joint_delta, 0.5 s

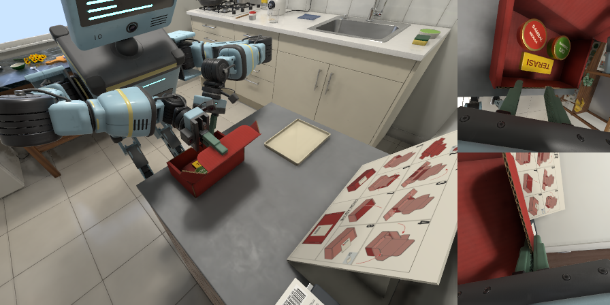R joints 144 16 -110 111 23 -83 19, 632 -21 175, 98 3 -19, 19 0 98, 2. L joints 128 43 -85 126 89 -64 88, 449 58 87, 20 -49 -85, 1 -87 50, 38. Torso joints 297. Base. Camera 928 -248 532, -55 46 -70, 68 73 -5

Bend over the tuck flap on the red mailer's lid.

R557520577528715496427498 L491499493497494505497502 T499 B500500500
